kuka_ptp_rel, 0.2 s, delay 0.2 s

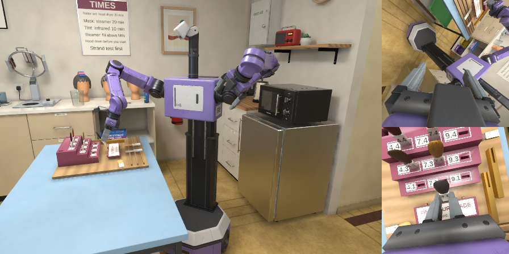R joints 137 48 30 117 -75 -80 -49, 496 -327 96, 24 -34 -91, -76 -65 5, 21. L joints 150 47 26 74 44 -143 48, 450 324 357, -39 -58 -72, -19 -71 67, 94. Torso joints 742. Base. Camera 1437 611 516, -88 -40 -27, -41 91 1

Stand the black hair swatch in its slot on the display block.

R: PTP_REL {A1 -3.18, A2 -5.00, A3 -1.12, A4 -2.06, A5 -5.48, A6 -2.03, A7 7.35}
R: GRIP(0.0)
L: PTP_REL {A1 0.06, A2 0.01, A3 0.01, A4 0.10, A5 -0.09, A6 0.10, A7 -0.01}
